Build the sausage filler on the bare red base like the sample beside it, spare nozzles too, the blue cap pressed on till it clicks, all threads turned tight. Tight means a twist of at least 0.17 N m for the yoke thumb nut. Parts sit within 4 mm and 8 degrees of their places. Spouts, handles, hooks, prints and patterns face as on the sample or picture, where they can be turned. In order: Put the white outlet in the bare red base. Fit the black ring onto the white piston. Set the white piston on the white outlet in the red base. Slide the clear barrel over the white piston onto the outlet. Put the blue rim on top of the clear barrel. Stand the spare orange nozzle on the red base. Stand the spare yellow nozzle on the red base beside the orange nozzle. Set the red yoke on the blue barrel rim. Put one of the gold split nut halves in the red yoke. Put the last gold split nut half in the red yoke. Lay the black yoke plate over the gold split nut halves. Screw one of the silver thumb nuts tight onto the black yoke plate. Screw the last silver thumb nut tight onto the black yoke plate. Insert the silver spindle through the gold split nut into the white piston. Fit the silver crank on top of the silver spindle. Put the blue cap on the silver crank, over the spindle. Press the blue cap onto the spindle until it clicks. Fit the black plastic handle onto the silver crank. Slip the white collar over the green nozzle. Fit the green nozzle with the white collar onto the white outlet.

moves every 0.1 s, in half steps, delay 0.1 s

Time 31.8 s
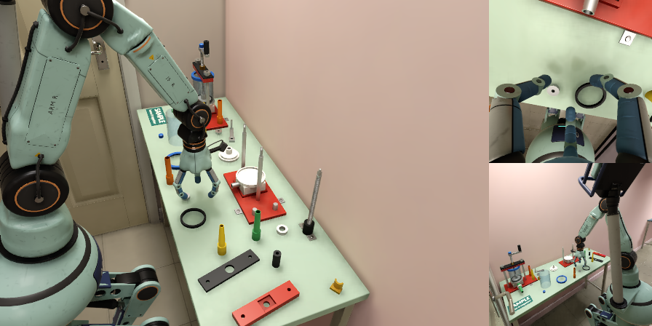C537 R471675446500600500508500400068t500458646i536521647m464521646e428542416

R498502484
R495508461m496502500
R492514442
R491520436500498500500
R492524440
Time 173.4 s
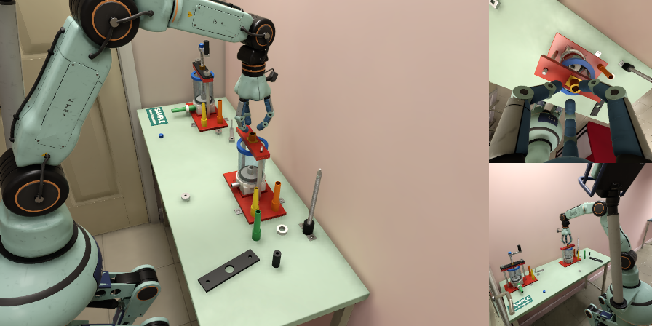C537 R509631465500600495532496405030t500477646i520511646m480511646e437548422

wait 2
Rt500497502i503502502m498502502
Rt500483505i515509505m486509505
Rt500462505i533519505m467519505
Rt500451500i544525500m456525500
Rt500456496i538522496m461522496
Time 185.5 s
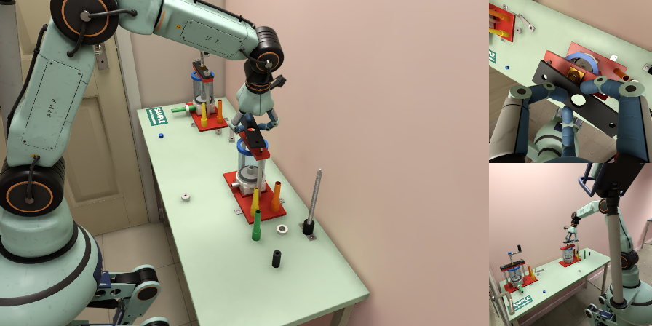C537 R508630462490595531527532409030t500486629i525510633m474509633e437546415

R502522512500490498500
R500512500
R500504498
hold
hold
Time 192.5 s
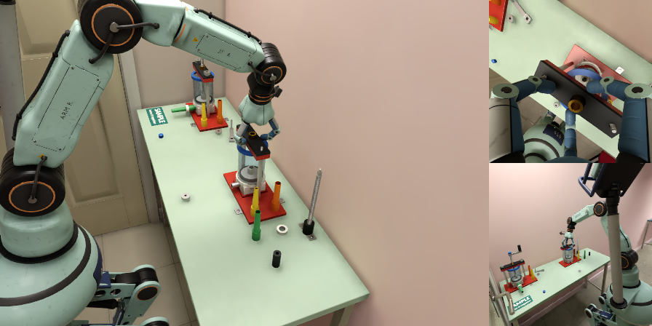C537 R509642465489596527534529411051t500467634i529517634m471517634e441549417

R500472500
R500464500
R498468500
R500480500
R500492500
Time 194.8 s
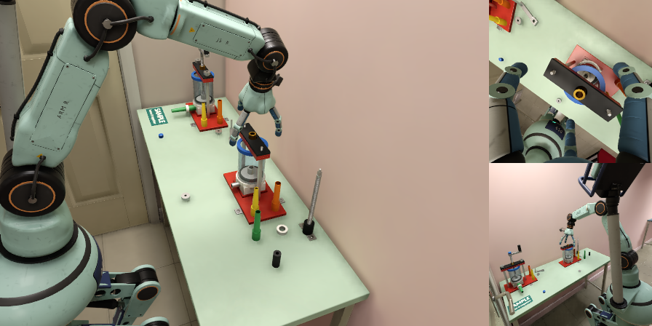C537 R509633465489596527536529411130t500427647i564537647m437536647e438547417

R475468492496464497500t500506500i491495500m510494500
R463456491494448497500t500505500i491495499m510494500
R457446490493438495500t500505500i491495500m510494500
R451440489493432493500t500506500i491494500m510494500
R447438486493428493500t500507500i490494500m510494500
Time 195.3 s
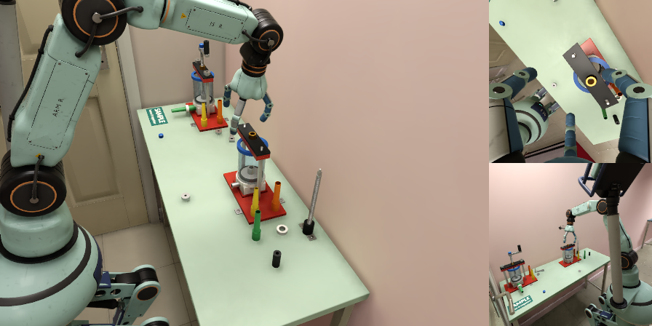C537 R500622462484597516572523434103t500437647i551530647m451528647e432543415

R440430483493426491500t500508500i490494500m510494500
R436426481495428491500t500509500i490494500m510494500
R432428480497426492500t500509500i490494500m510494500
R432436480497424490500t500509500i489494500m511494500
R436448481499422490500t500510500i489494500m511494500
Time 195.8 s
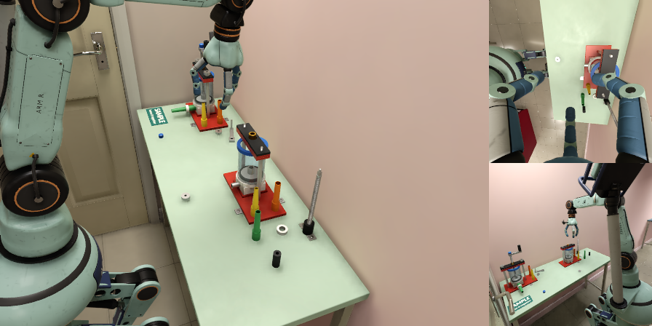C537 R483603457488599501599512496072t500449647i537521647m465520647e415536408

R440460481501422490500t500512500i489494500m511494500
R446476482503422490500t500512500i489494500m505497500
R446492482503422492500t500512500i495497500m505497500
R450518483505434495500t500512500i495497500m503498500
R454544483505448495500t500504500i498499499m502499499
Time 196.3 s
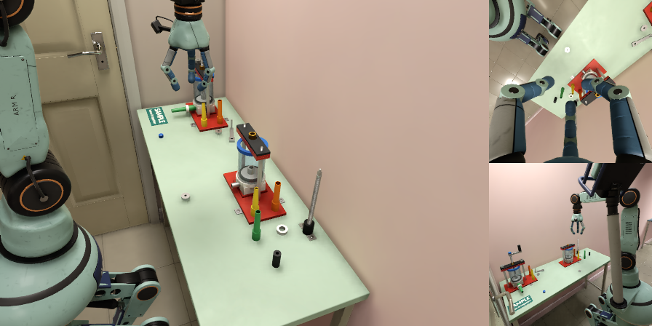C537 R468596452498600498578502563042t500467647i523514647m476514647e400533396

R465574487503470496500t500503499i492495498m507496498
R483596493500490500500t500505500i499499500m501499500
R496608499t500505499i496498499m504498499
R500610502t500508498i493496497m508496497
R500610500t500502500i502501500m498501500
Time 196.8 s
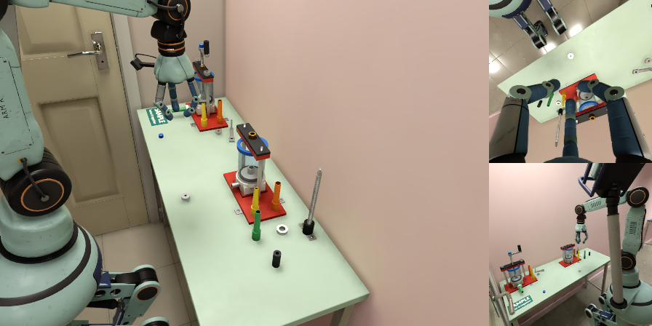C537 R462620450500600500564500577030t500475646i519511646m481511646e399533396

R500608500t500500501m497502501
R500608500
R500608500i503502501
R500608500
R500608500
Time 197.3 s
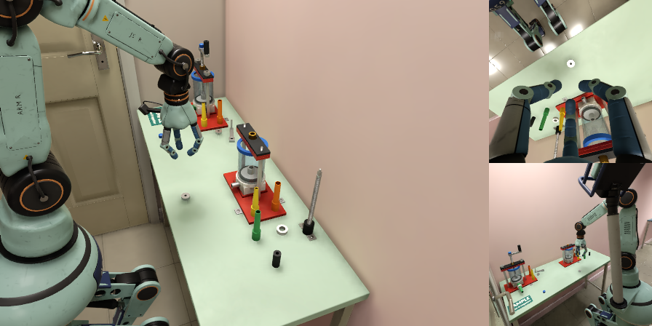C537 R461649450500600500565501576032t500476647i521512646m480512646e411535405

R500608500
R500598500
R500584500
R500566500
R498540500
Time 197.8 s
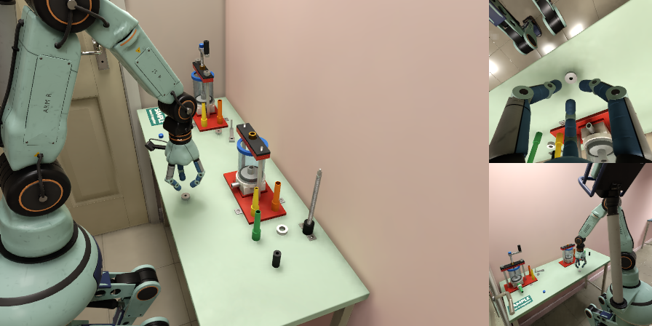C537 R461675450500600500565501576032t500476647i521512646m480512646e426541417

R500522500
R500508500
hold
R500500500
hold
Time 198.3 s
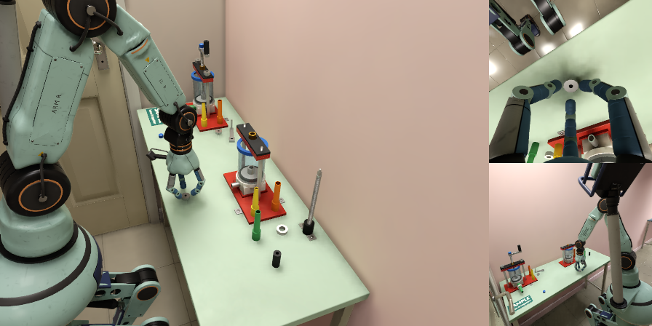C537 R461680450500600500565500576032t500476647i521512646m480512646e428543419

hold
R500504502
R498512502
R498518502
R500522502
R500518500
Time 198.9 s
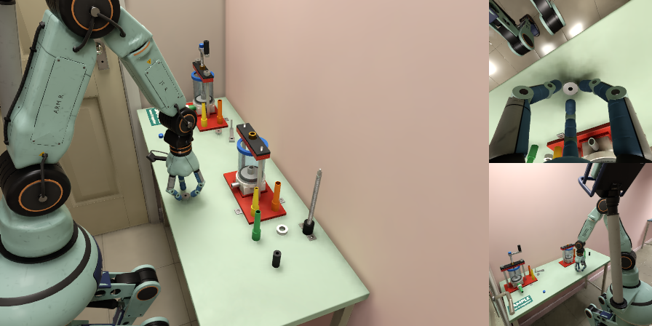C537 R461683450500600500565500576032t500476647i521512646m480512646e431544421

R500512500
hold
hold
Rt500505500i496497500m504497500
Ri492495500m508495500
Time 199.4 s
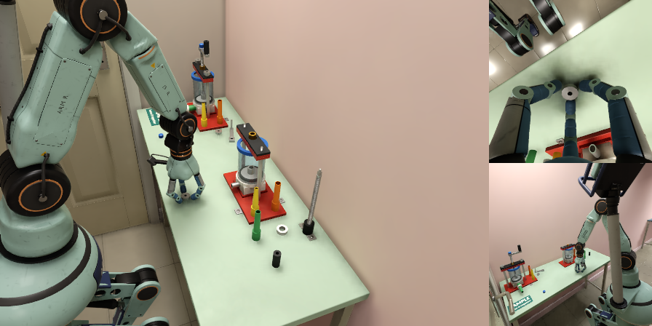C537 R461685450500600500565500576031t500476647i521512646m480512646e432545422

Rt500505500i492495500m504498500
Rt500505500i496498500m504498500
Rt500504498i497499498m503498498
Rt500507496i493496495m509495495
Rt500510495i487493493m514492492
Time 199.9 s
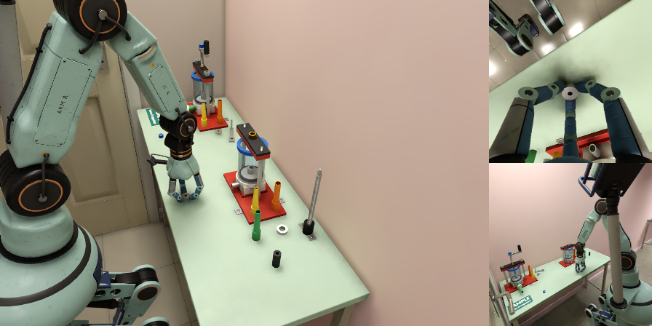C537 R461685450500600500565500576022t500481647i516509646m483510647e432545422

Rt500511495i487492493m514492492
Rt500510496i487493494
Ri488494494
hold
Rm513492493
hold
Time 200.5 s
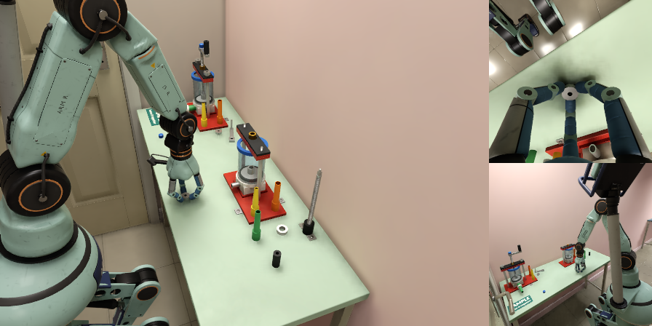C537 R461685450500600500565500576020t500481646i516508646m484509646e432545422

hold
R500492500
R500480500500498500500
R500456500500484500500
R502432500500466500500
R512412498500444500500
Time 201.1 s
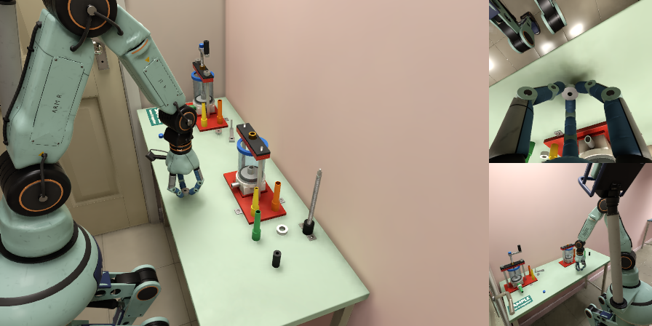C537 R461676450500600500554500584020t500481646i516508646m484509646e425541417

R527404498500430500500
R549410497500432500500i487495494
R572420494498434500500
R584432494498436500500
R590438495498436500500
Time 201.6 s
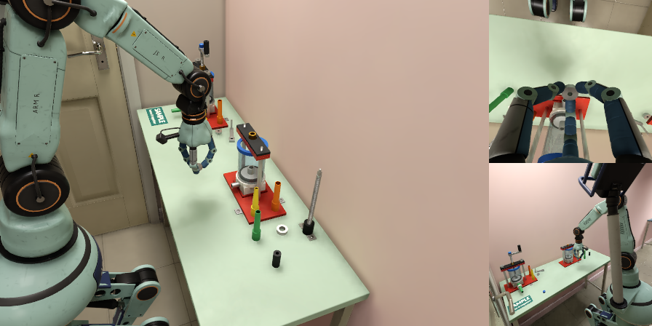C537 R476653449500600500495500600020t500481646i515509646m484509646e418537410

R590438495498436498500
R590440493500436498500
R590438493500434498500
R592440493498436498500
R592440495498440498500
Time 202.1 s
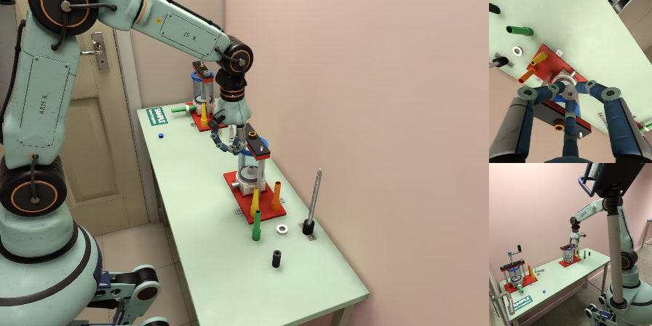C537 R501636447500600500439500580020t500481646i515509646m484509646e427541413

R590446495498442498500
R565476495500444498500
R537506497500448500500
R516518498500466498500
R506518501500488498500
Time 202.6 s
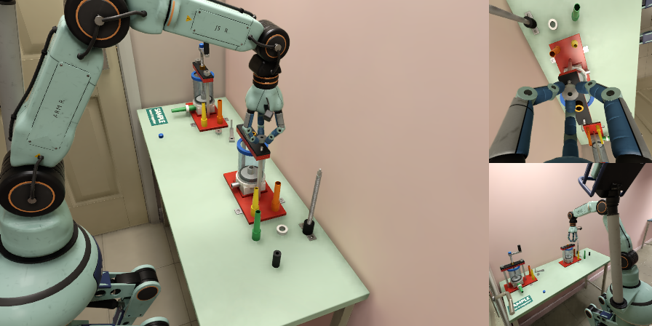C537 R516631446501600501410500543020t500481646i515509646m484509646e437546415

R500512500
hold
hold
hold
R498500502
R498502502
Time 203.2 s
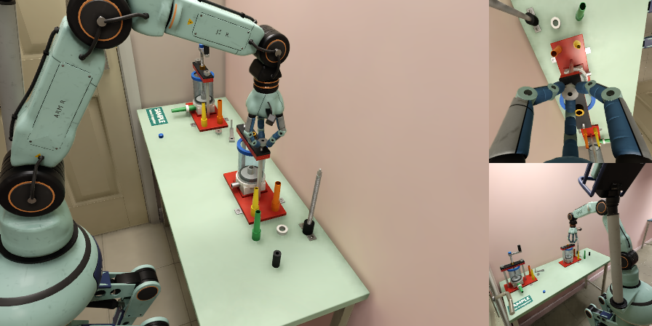C537 R516633446501600501410501543020t500481646i515509646m484509646e437546415

R498504500500500502500
R498506500
R500506500
R500506500
R500508500
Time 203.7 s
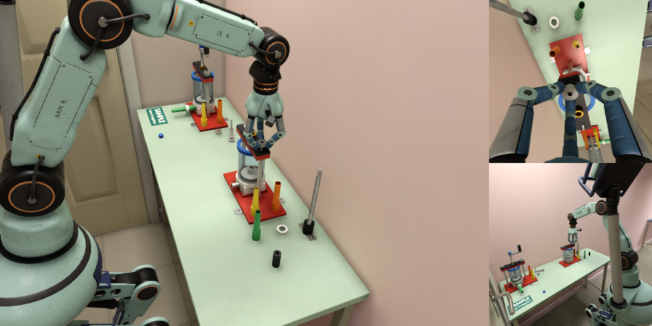C537 R515634446500600501410500543020t500481646i515509646m484509646e438547416

R500508500
R500508500
R500508500
R500506500
R500500500
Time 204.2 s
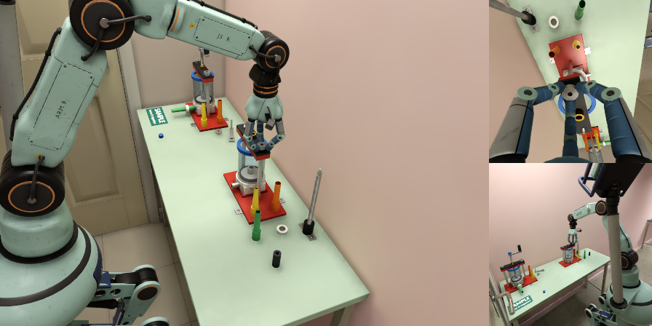C537 R515636446500600501410500543020t500481646i515509646m484509646e438547416

hold
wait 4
R500500502498506502500
R502498502498520502500
R502498502500554502500
R500500500500588500500
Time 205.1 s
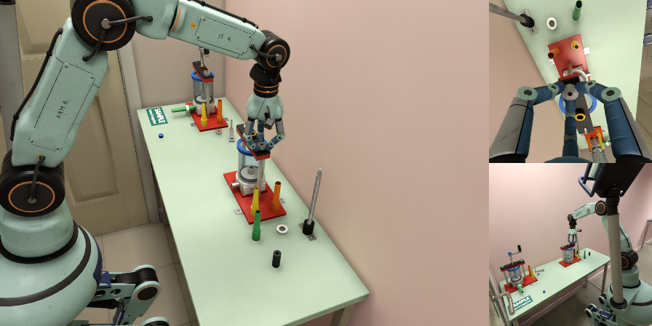C537 R515636447499600500415499553020t500482646i516509646m484509646e439547416

R500500500498604500500
R500500500498608500500
R502500500500606500500
R500500500500608500500
R500500500500604500500i486496493
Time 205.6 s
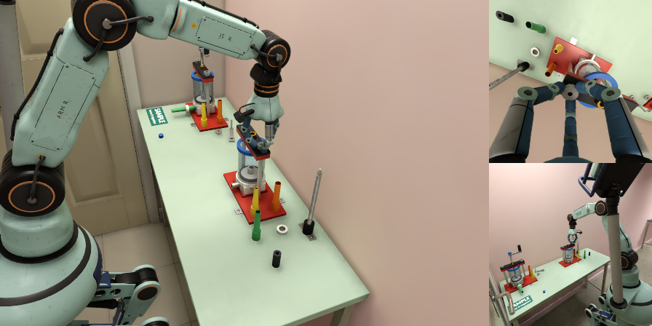C537 R515636447499600500495500600020t500482646i516509646m484509646e439547416

R500500500498606500500
R500500500498606500500
R502500500500604500500
R500500498500604500500
R500500498498606500500
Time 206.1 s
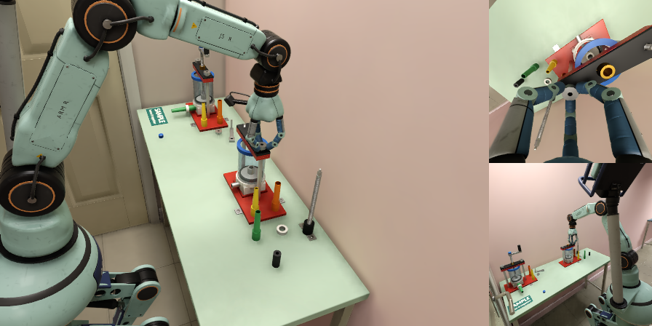C537 R515636447499600500581501559020t500482646i515509646m484509646e439547416

R500500498498608500500
R500500498500606500500
R500500498500606500500
R500500498498606500500
R500500498498606500500
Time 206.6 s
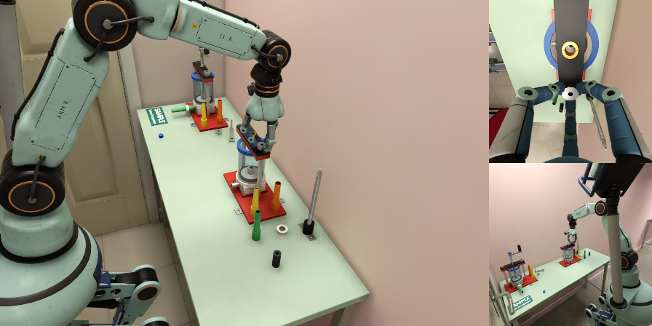C537 R516636447498600500593501464020t500482646i515509646m484510646e439548416

R498500498498606500500
R498500498500606500500
R498500500500606498500
R498498500498606500500
R498500500498608500500
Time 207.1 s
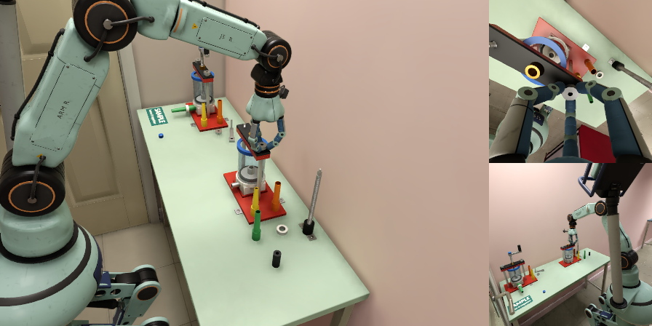C537 R516636447499600500521500402020t500482646i515510646m484510646e439547416

R498500500498608500500
R498498500500606500500
R498500500500606500500
R498500500498600500500
R498500502498562500500t499509496i487494494m514491493
